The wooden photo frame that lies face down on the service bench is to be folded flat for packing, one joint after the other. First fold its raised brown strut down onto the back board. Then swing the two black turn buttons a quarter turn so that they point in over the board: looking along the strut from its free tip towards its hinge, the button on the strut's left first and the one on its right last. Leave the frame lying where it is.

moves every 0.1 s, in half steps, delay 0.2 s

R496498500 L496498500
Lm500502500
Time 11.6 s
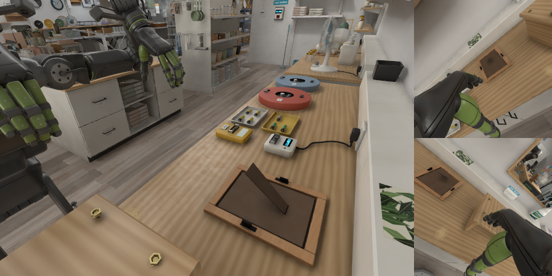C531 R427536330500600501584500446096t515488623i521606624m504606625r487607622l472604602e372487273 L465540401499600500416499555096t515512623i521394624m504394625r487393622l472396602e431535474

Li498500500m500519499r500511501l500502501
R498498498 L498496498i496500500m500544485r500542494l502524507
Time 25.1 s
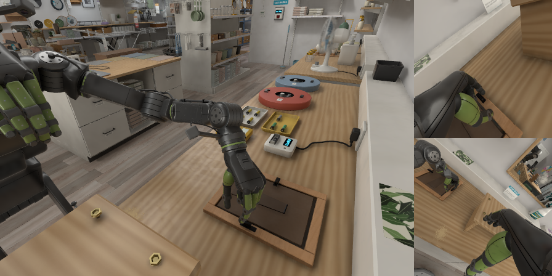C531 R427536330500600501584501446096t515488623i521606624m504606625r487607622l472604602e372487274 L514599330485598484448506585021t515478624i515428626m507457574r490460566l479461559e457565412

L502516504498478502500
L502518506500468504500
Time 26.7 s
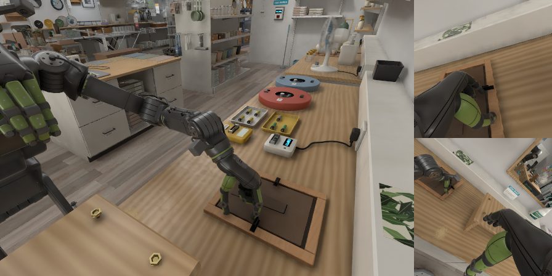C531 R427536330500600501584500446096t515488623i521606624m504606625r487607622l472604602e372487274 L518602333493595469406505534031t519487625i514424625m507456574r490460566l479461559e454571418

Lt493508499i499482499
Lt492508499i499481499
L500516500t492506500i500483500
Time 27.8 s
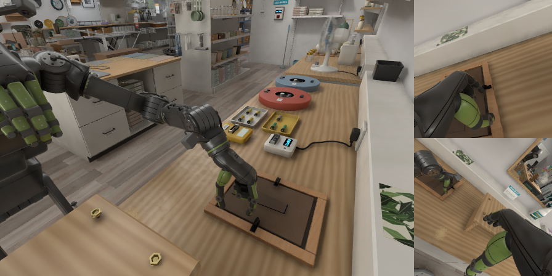C531 R427537330500600501584501446096t515488623i521606624m504606625r487607622l472604602e372487273 L515596334493596471408505539032t515486624i515422625m507456573r490460565l478461559e454570420

L481414556508506496500t500524499i500476499
L477424565508506496500t500519498i500480497
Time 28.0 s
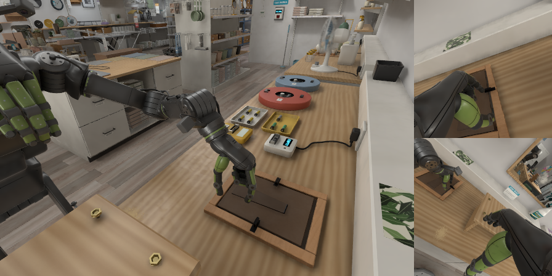C531 R427536330500600501584501446096t515488623i521606624m504606625r487607622l472604602e372487274 L513585339494597475409505541042t515493625i515414627m507456573r490460565l479461559e456564424

L476432569506506496500
L476442567506506498500
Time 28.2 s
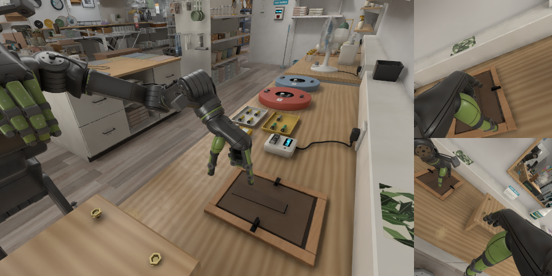C531 R427536330500600501584501446096t515488623i521606624m504606625r487607622l472604602e372487274 L512578344495597477410505543062t515506625i515401626m507456574r490460566l479461559e456563426

L481460552506504498500
L487476534
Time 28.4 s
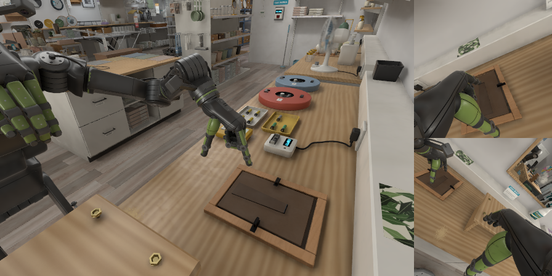C531 R427536330500600501584501446096t515488623i521606624m504606625r487607622l472604602e372487273 L509570354496598480411505545070t515511623i515395624m507456574r490460566l479461559e455558435

L492488516
hold
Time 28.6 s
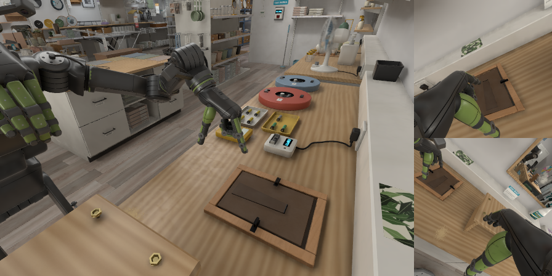C531 R427536330500600501584501446096t515488623i521606624m504606625r487607622l472604602e372487273 L508568358496598481411505546071t515512623i515395624m507456574r490460566l479461559e455556439

hold
hold
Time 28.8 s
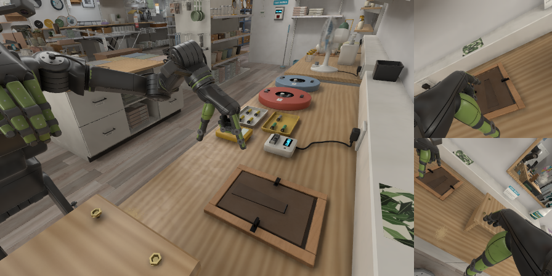C531 R427536330500600501584501446096t515488623i521606624m504606625r487607622l472604602e372487273 L507567359496598481411505546071t515512623i515395624m507456574r490460566l479461559e455556439

hold
hold
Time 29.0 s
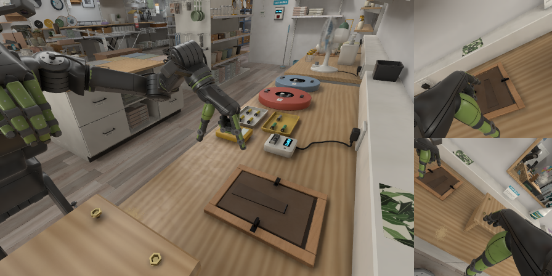C531 R427536330500600501584501446096t515488623i521606624m504606625r487607622l472604602e372487273 L508567359496598481411505546071t515512623i515395624m507456574r490460566l479461559e455556439

hold
hold
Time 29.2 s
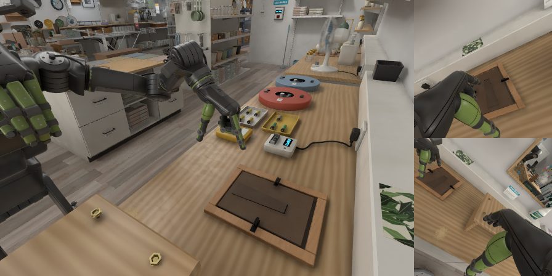C531 R427536330500600501584501446096t515488623i521606624m504606625r487607622l472604602e372487273 L507567359496598481411505546071t515512623i515395624m507456574r490460566l479461559e455556439

hold
hold
